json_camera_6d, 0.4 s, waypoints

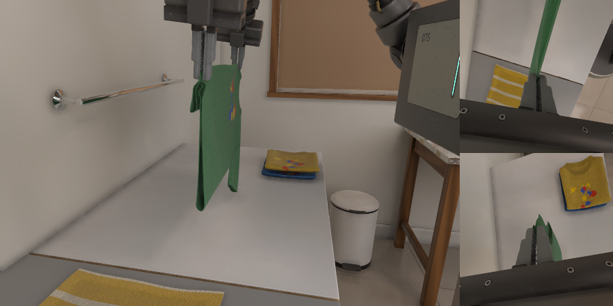R 20 -241 911, -4 65 75, 98 18 -10, 4. L -43 -130 533, -9 85 52, 98 17 -11, 4. Camera 384, 1 -96 -29
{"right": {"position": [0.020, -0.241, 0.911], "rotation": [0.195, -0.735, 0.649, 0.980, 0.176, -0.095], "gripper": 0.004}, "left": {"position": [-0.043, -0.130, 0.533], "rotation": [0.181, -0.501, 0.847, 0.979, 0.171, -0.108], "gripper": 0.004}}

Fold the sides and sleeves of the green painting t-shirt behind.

{"right": {"position": [0.030, -0.242, 0.909], "rotation": [0.255, -0.728, 0.636, 0.967, 0.204, -0.155], "gripper": 0.003}, "left": {"position": [-0.056, -0.132, 0.535], "rotation": [0.237, -0.495, 0.836, 0.968, 0.196, -0.159], "gripper": 0.003}}
